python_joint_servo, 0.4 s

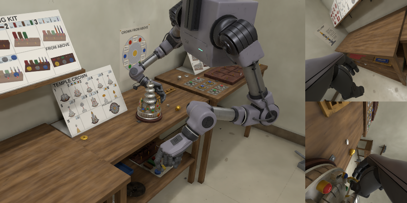R joints -36 50 93 89 -103 146, 48 -402 93, -3 84 -54, -99 -9 -8, 14, tips 17 34 122, 22 63 125, 5 64 125, -11 41 62, -27 38 56. L joints -34 4 138 0 -63 0, 295 287 196, 5 6 -100, -100 5 -5, 40, tips 15 -19 124, 23 -75 125, 5 -74 125, -11 -40 66, -27 -38 59. Torso joints 660. Base. Camera 678 1047 888, -33 -83 -45, -93 35 5
right.servo_j([-0.626, 0.869, 1.616, 1.562, -1.794, 2.540])
right.gripper.move(0.014)
right.move_thumb(0.017, 0.034, 0.122)
right.move_index(0.022, 0.063, 0.125)
right.move_middle(0.005, 0.064, 0.125)
right.move_ring(-0.011, 0.041, 0.062)
right.move_little(-0.027, 0.038, 0.056)
left.servo_j([-0.596, 0.078, 2.400, -0.002, -1.104, 0.001])
left.gripper.move(0.040)
left.move_thumb(0.015, -0.019, 0.124)
left.move_index(0.023, -0.075, 0.125)
left.move_middle(0.005, -0.074, 0.125)
left.move_ring(-0.011, -0.040, 0.066)
left.move_little(-0.027, -0.038, 0.059)
torso.move(0.660)
base.move(0.000, 0.000, 0.000)

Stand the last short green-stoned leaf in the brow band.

right.servo_j([-0.625, 0.873, 1.623, 1.562, -1.798, 2.541])
right.gripper.move(0.028)
right.move_thumb(0.014, 0.021, 0.124)
right.move_middle(0.005, 0.063, 0.125)
right.move_ring(-0.012, 0.041, 0.065)
right.move_little(-0.027, 0.037, 0.060)
left.servo_j([-0.593, 0.081, 2.399, -0.001, -1.105, 0.004])
left.move_ring(-0.012, -0.040, 0.066)
